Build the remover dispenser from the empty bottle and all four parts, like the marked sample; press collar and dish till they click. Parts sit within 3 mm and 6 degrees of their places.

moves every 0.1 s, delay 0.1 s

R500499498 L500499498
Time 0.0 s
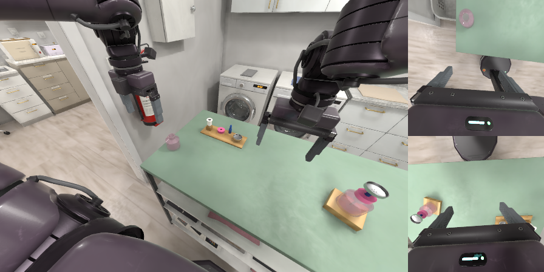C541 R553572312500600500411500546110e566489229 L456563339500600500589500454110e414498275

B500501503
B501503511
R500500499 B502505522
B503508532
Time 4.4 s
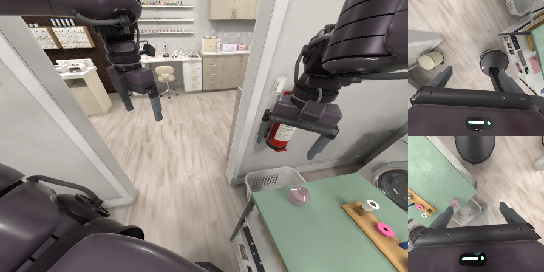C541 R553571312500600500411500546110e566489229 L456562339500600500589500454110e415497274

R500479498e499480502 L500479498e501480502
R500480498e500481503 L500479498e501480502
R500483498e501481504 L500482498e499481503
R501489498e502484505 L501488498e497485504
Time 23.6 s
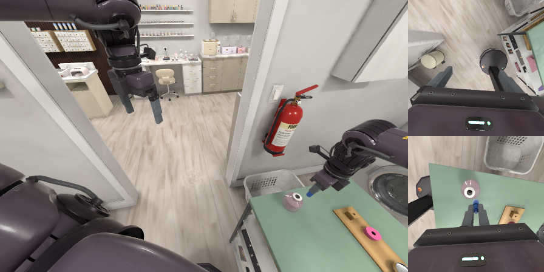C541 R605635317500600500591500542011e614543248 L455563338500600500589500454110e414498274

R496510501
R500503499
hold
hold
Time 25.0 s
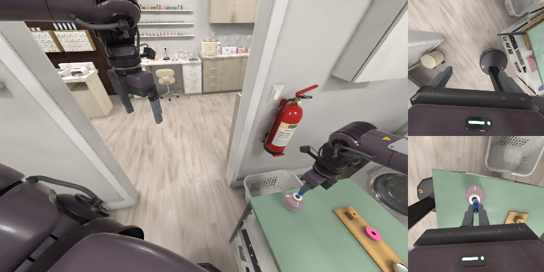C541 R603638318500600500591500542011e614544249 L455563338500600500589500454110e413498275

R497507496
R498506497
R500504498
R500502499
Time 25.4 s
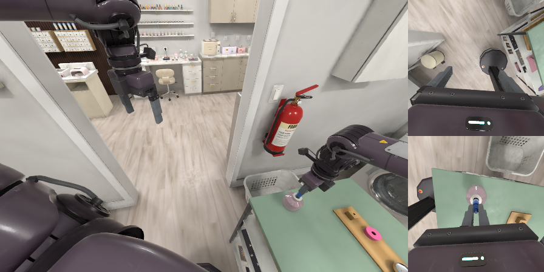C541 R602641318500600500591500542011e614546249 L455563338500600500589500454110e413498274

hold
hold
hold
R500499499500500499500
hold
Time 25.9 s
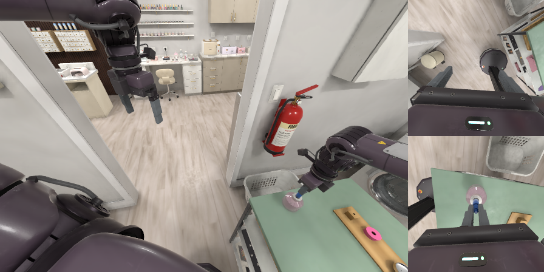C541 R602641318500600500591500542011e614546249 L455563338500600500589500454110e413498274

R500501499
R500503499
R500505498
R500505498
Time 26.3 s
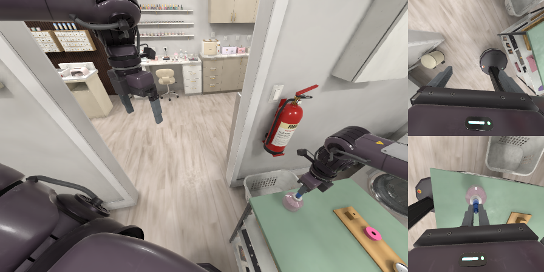C541 R602642318501600500591499542011e614546249 L455563338500600500589500454110e413498274

R500505498
R500505498
R500505498
R500505499
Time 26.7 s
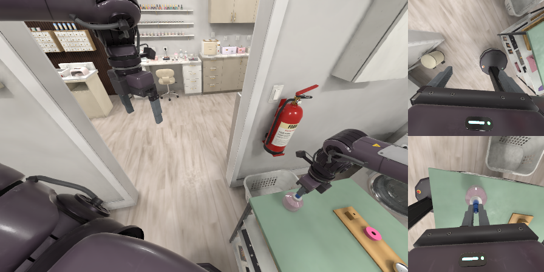C541 R602645318501600500591499542011e614548250 L455563338500600500589500454110e413498274

R500505499
R500505499
R500505499
R500505499
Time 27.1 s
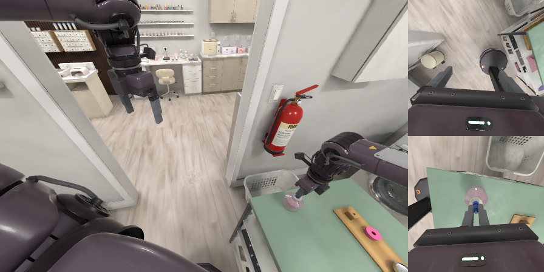C541 R602648318501600500591499542011e613549250 L455563338500600500589500454110e413498274

R500505498
R500505498
R500503499
R500501499
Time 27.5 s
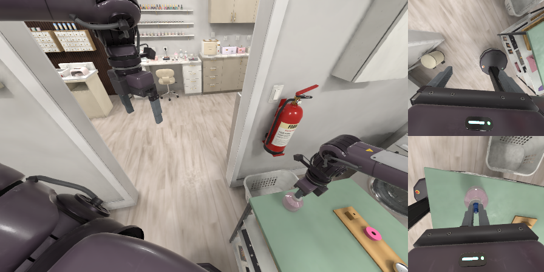C541 R602650318501600500591499542011e613550251 L455563338500600500589500454110e413498274

hold
hold
hold
R500499499500500500512
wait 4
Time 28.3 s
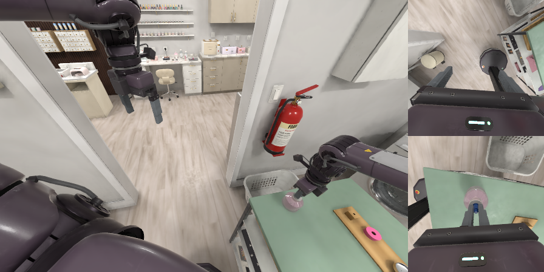C541 R603650318501600500591499542012e613550251 L455563338500600500589500454110e413498274

hold
hold
hold
R501487498
R504475496
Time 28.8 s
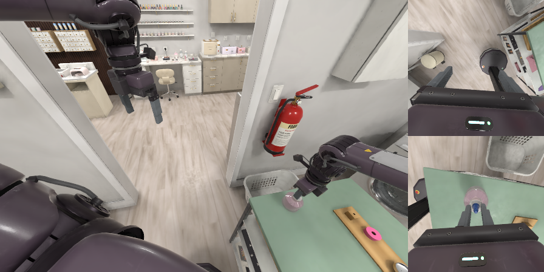C541 R603650318501600499591499542023e613549250 L455563338500600500589500454110e413498274

R517471491
R531476485500500500535
R541487480
R546499478
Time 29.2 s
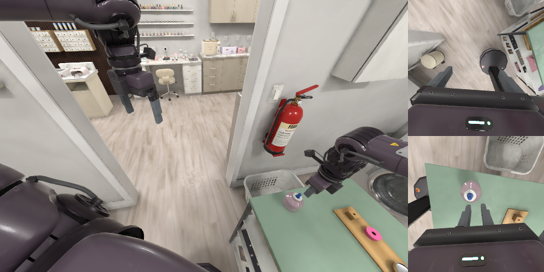C541 R610639315501600500591499542023e617545245 L455563338500600500589500454110e414498274

R547507478
R546511478e507504487
R545513479e505505491
R545513480501500500500
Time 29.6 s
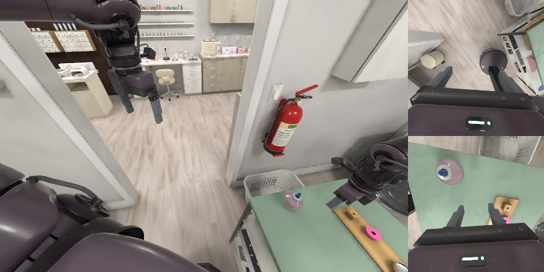C541 R632642305501600500591500542058e621546235 L455563338500600500589500454110e413498275

R544514479e505515494
R545514478500500500500e504517496
R545515478
R543517480
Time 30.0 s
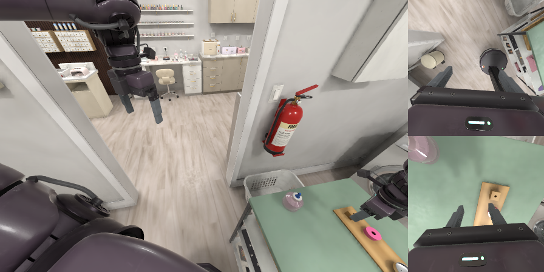C541 R653649296500600500591500542058e623552233 L455563338500600500589500454110e413498275

R539522483e497523513
R532527485e494530515
R519527489e494529514
R507522495
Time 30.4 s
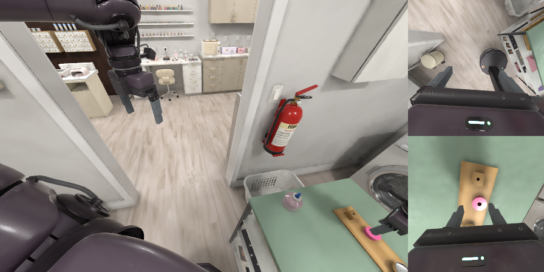C541 R669660289500600500591500542058e621563237 L455563338500600500589500454110e413498275

R501511498
hold
hold
hold
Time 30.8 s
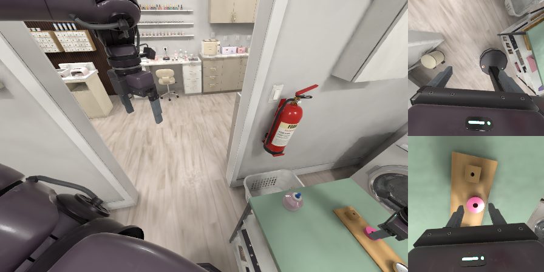C541 R670664288500600500591500543058e621565238 L455563338500600500589500454110e413498275

hold
hold
R498499500
hold
hold
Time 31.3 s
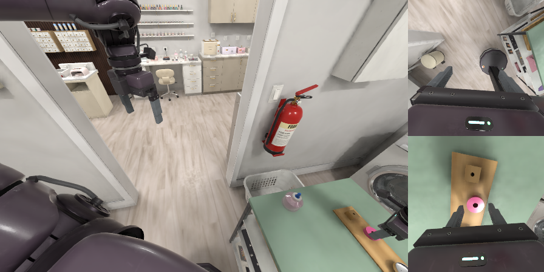C541 R670664289500600500591500542058e621565238 L455563338500600500589500454110e413498275

R498499498
hold
hold
R498506499
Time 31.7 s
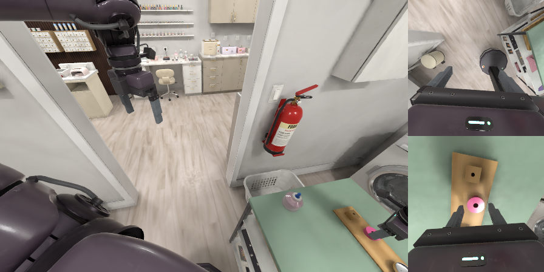C541 R670664288500600500591500542058e621565238 L455563338500600500589500454110e413498275

R498513499
R499514498
R499509499
R498504499
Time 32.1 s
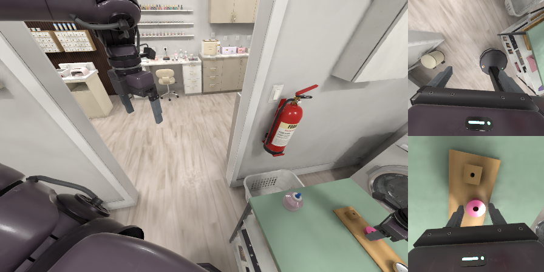C541 R670669288500600500591500542058e620568240 L455563338500600500589500454110e413498275

hold
R498499498
R499499498500500500475
hold
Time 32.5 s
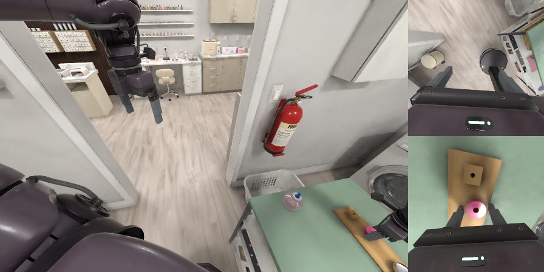C541 R670670288500600500591500542058e619569240 L455563338500600500589500454110e413498275

hold
hold
hold
hold
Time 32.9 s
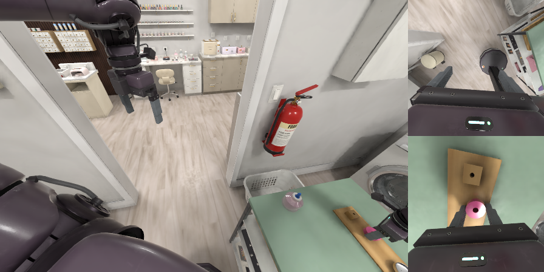C541 R670670288500600500591500542044e619569240 L455563338500600500589500454110e413498275

hold
hold
R496486500
R492473501
R482466506
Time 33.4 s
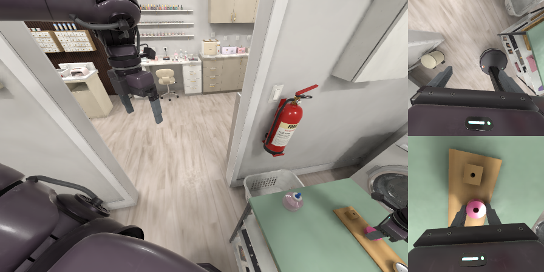C541 R669668289500600500591500542044e620568239 L455563338500600500589500454110e413498275

R470465511
R462468515
R457474517
R455479519
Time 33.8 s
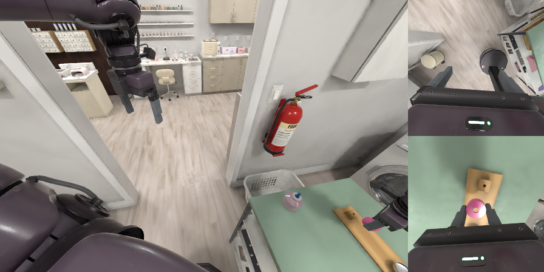C541 R656653295501600500591499542044e624556232 L455563338500600500589500454110e413498275

R455482519
R454482519
R454482519e494487512
R454482519e492484515
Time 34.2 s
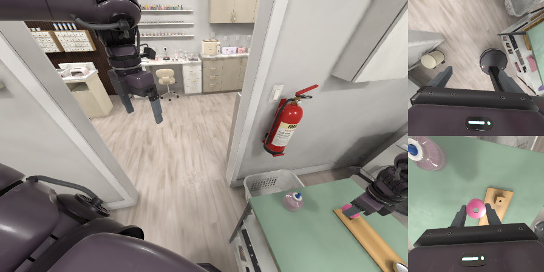C541 R639646302500600500591500542044e623554233 L455563338500600500589500454110e413498275

R454481519e489484520
R454482519500500501500e488485520
R455485519e487489521
R457493518
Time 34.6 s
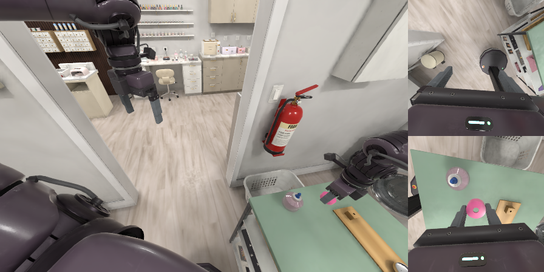C541 R616637312500600500591500542044e618545242 L455563338500600500589500454110e414498275

R462502516e486499523
R475511509e489499517
R489516503e493502511
R498512499
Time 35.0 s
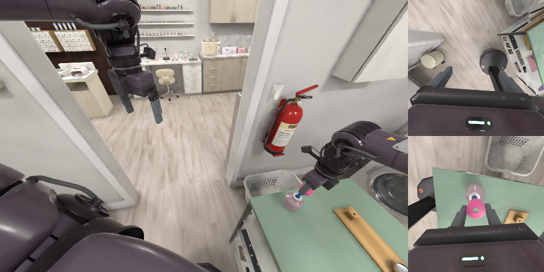C541 R603638317500600500591500542044e614545248 L455563338500600500589500454110e414498274

R500504498
hold
hold
R500499499
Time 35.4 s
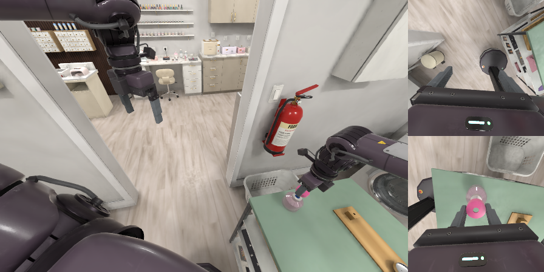C541 R602641318500600500591500542044e614545249 L455563338500600500589500454110e413498274

hold
R501500499
hold
hold
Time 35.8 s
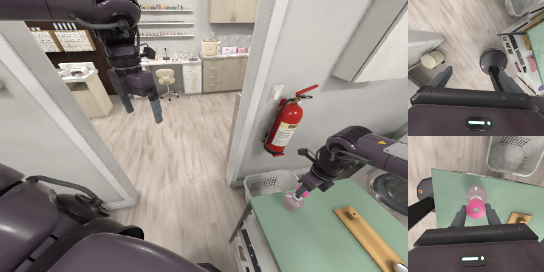C541 R603641318500600500591500542044e614545249 L455563338500600500589500454110e414498274

hold
R500508498
R500516498
R500516498
R500511499
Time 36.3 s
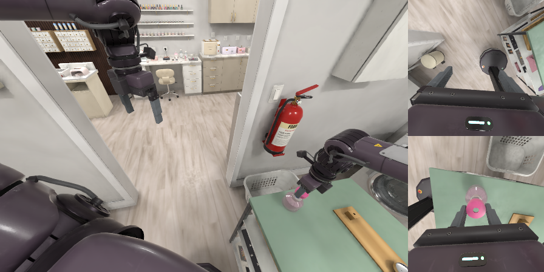C541 R603646318500600500591500542044e614548250 L455563338500600500589500454110e414498275

R500506499
hold
hold
hold
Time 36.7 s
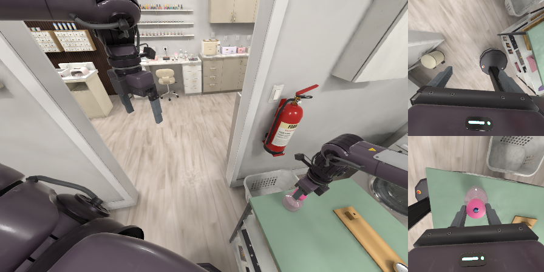C541 R603649318500600500591500542044e614549250 L455563338500600500589500454110e414498274

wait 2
R500501499
R500503499
R500504499
R500503499
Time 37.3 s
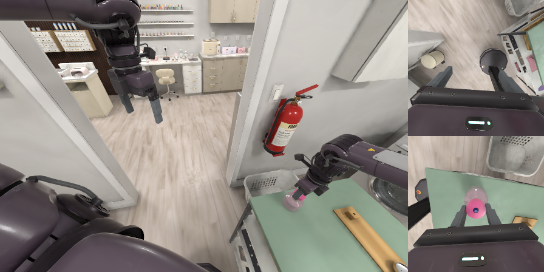C541 R603649318500600500591500542044e614549250 L455563338500600500589500454110e414498274

R500503499
R500504499
R500505498
R500505498
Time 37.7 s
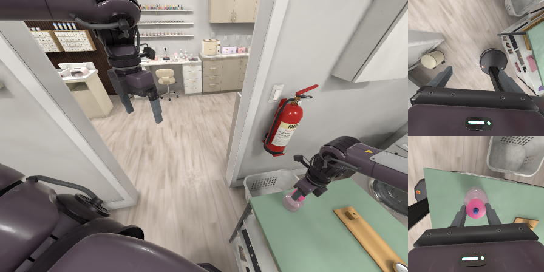C541 R603651318500600500591500542044e613551251 L455563338500600500589500454110e414498274

R500505498
R500505499
R500504499
R500504499
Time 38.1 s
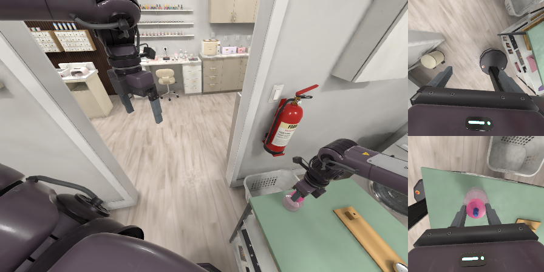C541 R603654318500600500591500542044e613552251 L455563338500600500589500454110e414498274

R500506499
R500509499500500500500
R500511499
R501500500
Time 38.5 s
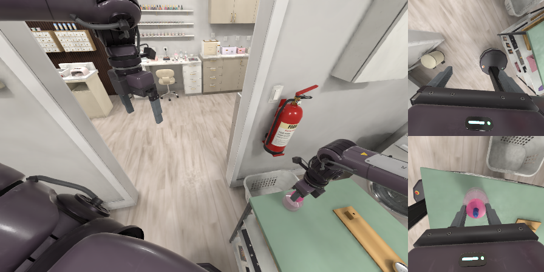C541 R603654319500600500591500542044e613552252 L455563339500600500589500454110e414498275

R500500499
R500500499
hold
hold
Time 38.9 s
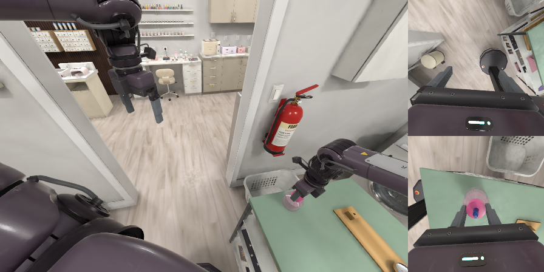C541 R603654318500600500591500542044e613552251 L455563339500600500589500454110e414498274

hold
hold
R499497498
R499494498
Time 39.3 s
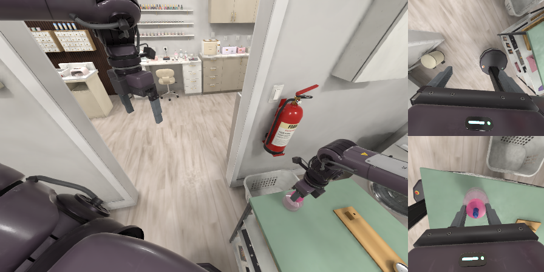C541 R603654318500600500591500542044e613552251 L455563338500600500589500454110e414498274

hold
hold
hold
hold
R500501499
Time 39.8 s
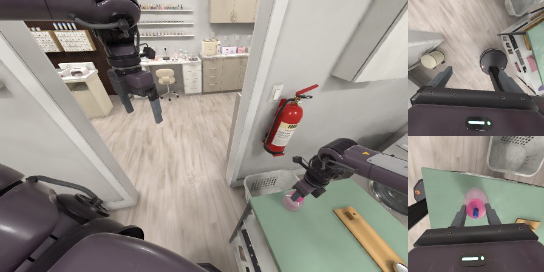C541 R602653318500600500591500542044e613552251 L455563338500600500589500454110e413498274

R500503499500500500513
hold
hold
hold
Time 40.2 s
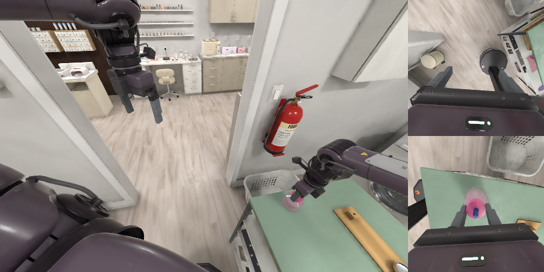C541 R602654318500600500591500542044e613552251 L455563338500600500589500454110e413498274

hold
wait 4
R500500498
hold
hold
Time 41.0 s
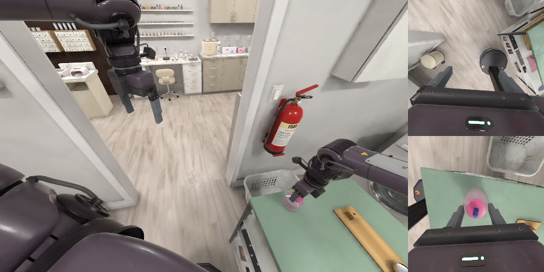C541 R602654318500600500591500542057e613552251 L455563338500600500589500454110e414498274

hold
R501487497
R505475494
R516473485
R527478475500500500507
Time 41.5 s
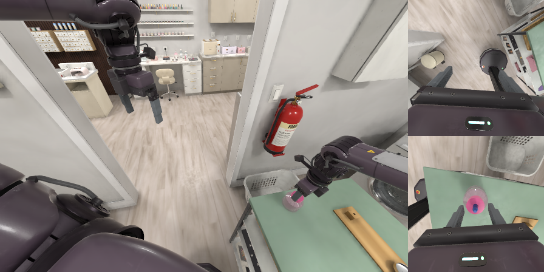C541 R603649317500600500591500542057e614549249 L455563338500600500589500454110e414498274

R536488468
R539498465
R540505465
R540506466
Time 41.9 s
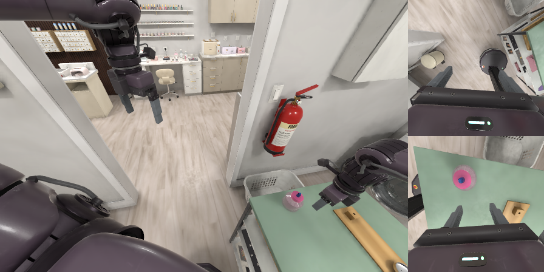C541 R620644303500600500591500542064e623547232 L455563338500600500589500454110e413498275

R539506466e508501475
R538506465
R538506465
R539507465e506512476
